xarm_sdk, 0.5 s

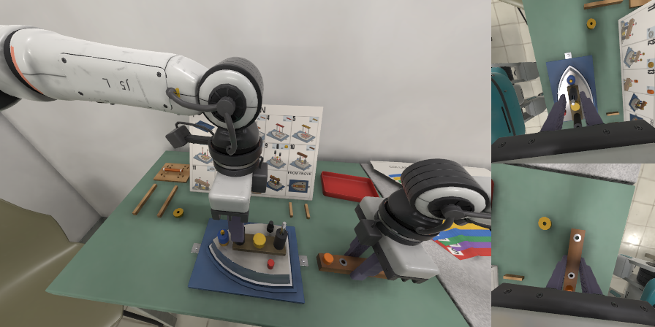R 328 -219 28, 0 0 -100, -100 -1 0, 29. L 333 46 134, 0 0 -100, 100 1 0, 36. Base. Camera 155 10 444, 77 9 -63, 12 -99 0
right.set_servo_cartesian([328.1, -219.2, 27.5, -179.9, -0.2, -89.5])
right.set_gripper_position(192)
left.set_servo_cartesian([332.8, 45.6, 134.0, -179.9, -0.1, 90.5])
left.set_gripper_position(238)
base.move(0.0, 0.0, 0.0)

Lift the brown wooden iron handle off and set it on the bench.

right.set_servo_cartesian([328.2, -219.1, 14.9, -180.0, -0.1, -89.5])
right.set_gripper_position(0)
left.set_servo_cartesian([332.1, 45.4, 107.0, -179.9, -0.1, 90.4])
